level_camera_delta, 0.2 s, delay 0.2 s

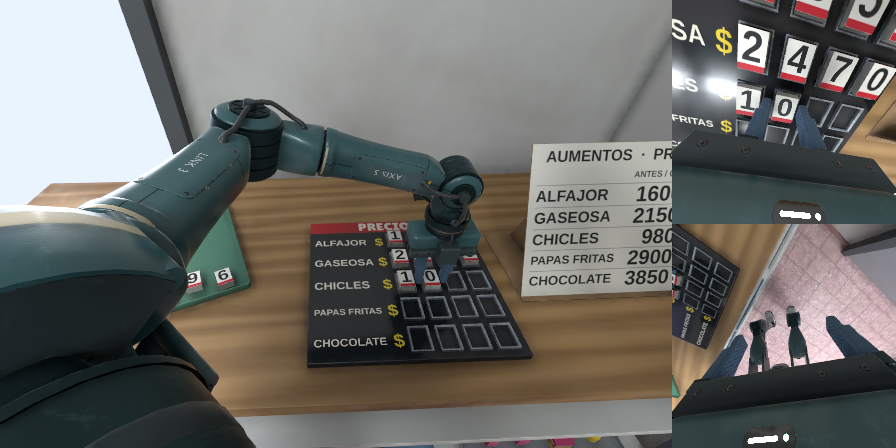R 335 231 113, 0 100 0, 76 0 -64, 110. L 179 468 406, 1 100 1, 100 -1 5, 36. Base. Head 40 40. Camera 504, 0 64 77, 100 0 0

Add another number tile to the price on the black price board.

L492473500 B500500500
